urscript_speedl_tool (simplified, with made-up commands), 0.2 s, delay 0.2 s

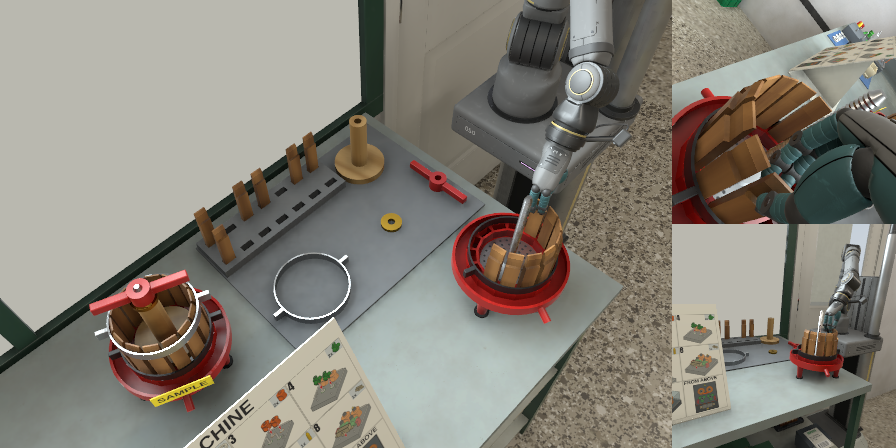R 307 852 657, 0 100 1, -64 1 -77, 7, tips 12 28 104, 20 47 105, 5 47 105. Base. Camera 1024, -5 80 59, 100 6 0

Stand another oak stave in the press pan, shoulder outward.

speedl(in_tool([-0.165, 0.000, -0.077, -0.02, 0.26, 0.48]), a=5)
rq_move(172)
set_thumb([0.005, 0.005, 0.000])
set_index([0.000, 0.000, 0.000])
set_middle([0.000, 0.000, 0.000])
set_base([0.000, 0.000, 0.00])
